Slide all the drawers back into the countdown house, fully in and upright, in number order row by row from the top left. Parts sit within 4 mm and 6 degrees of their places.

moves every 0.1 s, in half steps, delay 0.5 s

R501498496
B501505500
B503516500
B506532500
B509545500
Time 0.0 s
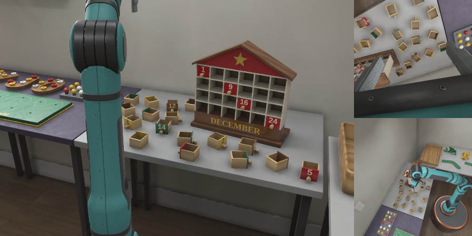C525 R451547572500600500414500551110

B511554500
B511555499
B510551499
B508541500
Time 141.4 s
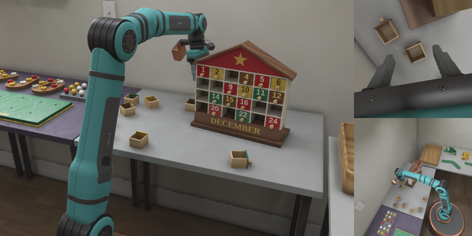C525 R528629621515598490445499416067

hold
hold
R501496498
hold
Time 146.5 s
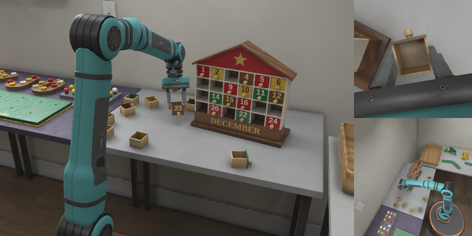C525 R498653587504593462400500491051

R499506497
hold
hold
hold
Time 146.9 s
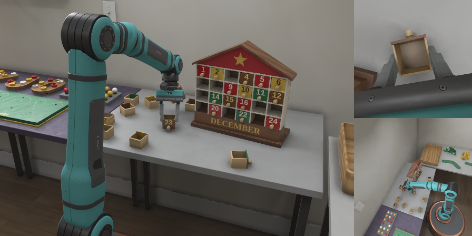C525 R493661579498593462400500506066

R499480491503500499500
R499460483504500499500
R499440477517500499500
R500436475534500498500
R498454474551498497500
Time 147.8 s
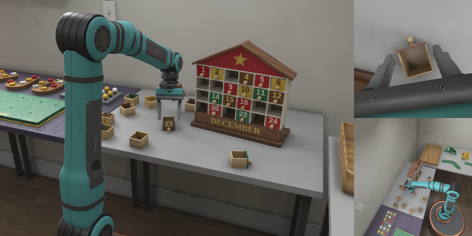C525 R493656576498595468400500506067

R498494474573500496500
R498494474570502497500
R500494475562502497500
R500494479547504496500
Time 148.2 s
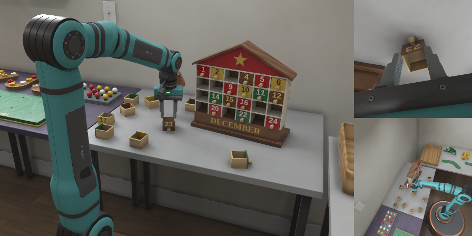C525 R492652572500600507400499504031

R499494485532504498500
R498496493517502499500
hold
R500498500503500499500
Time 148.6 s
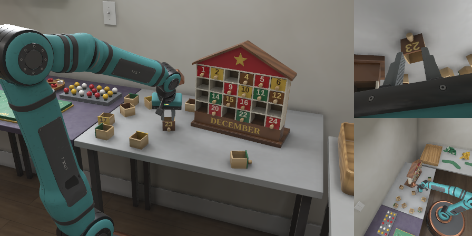C525 R492651567502587549400499504030

hold
R499498497
R498500499500498500500
R500516506500494500500
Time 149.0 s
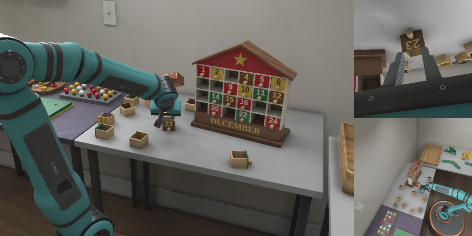C525 R492651565504576565400500506030

R504536514500488500500
R504552520500486500500
R504554520500488500500
R501548517500492500500
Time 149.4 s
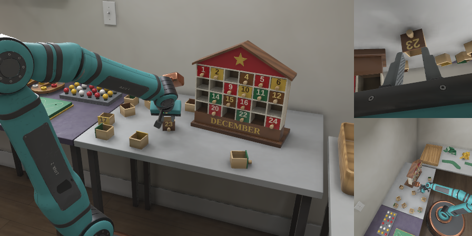C525 R492651565504575566400500506030

R500538513
R499526508
R499514504
R497506501
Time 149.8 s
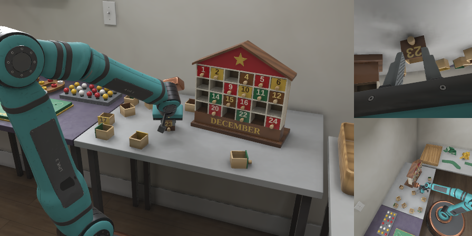C525 R493659568499575566400500498030

R498502499
hold
hold
R501498498500500500479
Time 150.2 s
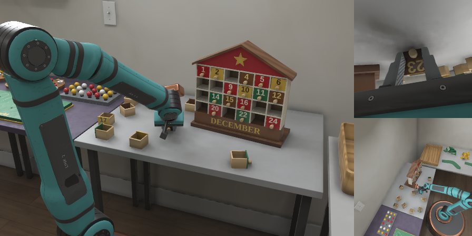C525 R493665570498575566400500497030

hold
hold
R498498499
hold
R498498499500500500497
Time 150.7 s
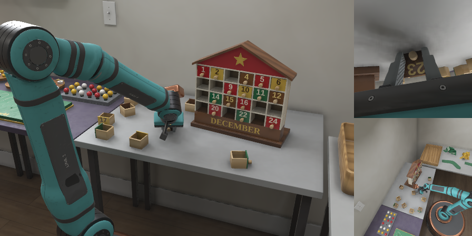C525 R493665570498575566400500497030

R499498497500500500497
R499498497500500500505
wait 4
R502476494
R508456488500502500500
R533446470502508501500
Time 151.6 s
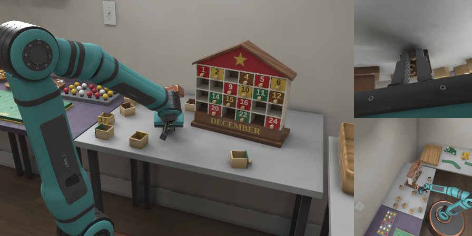C525 R493665570498576565400500497013

R560452456504514499500
R593464439506522500500
R615476430506528500500
R629484424507532498500
R634486423507532498500
R636486424506530496500
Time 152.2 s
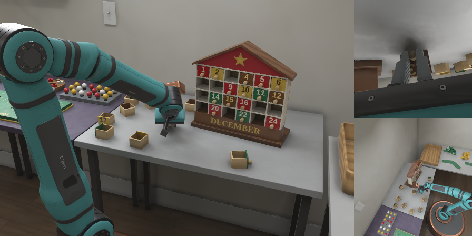C525 R495660568499575566400500498013

R635486426505530497500
R636486428506528496500
R639486433506528496500
R638486443506526496500
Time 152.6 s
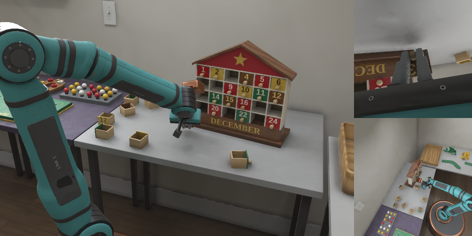C525 R517654555511572569401499516013

R632484454506524496500
R607486467505518497500
R576488478503512497500
R541492490
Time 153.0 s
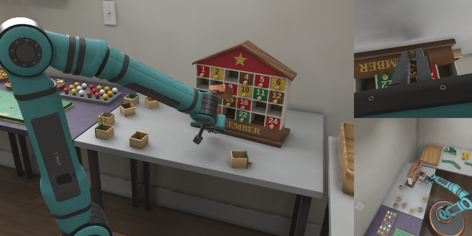C525 R541652542524569568406499533013

R516496497501504498500
hold
hold
hold
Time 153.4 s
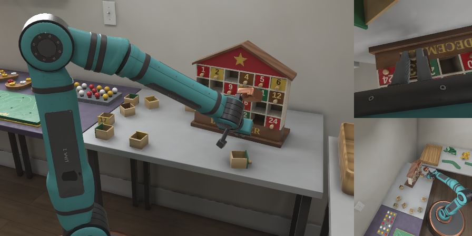C525 R562650534533567567410499545012

hold
hold
hold
R496496501
